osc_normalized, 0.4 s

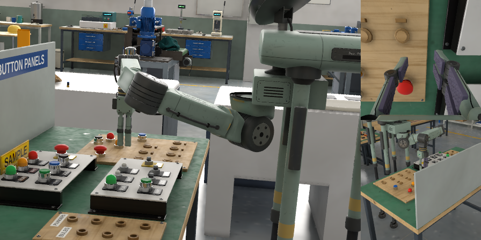R 628 -145 81, -1 0 -100, 0 100 0, 46. Base. Camera 253 1642 532, 11 -97 -20, -99 -12 6

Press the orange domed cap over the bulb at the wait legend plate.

[0.203, -0.575, -0.052, 0.000, 0.000, 0.000, 0.23, 0.000, 0.000, 0.000]
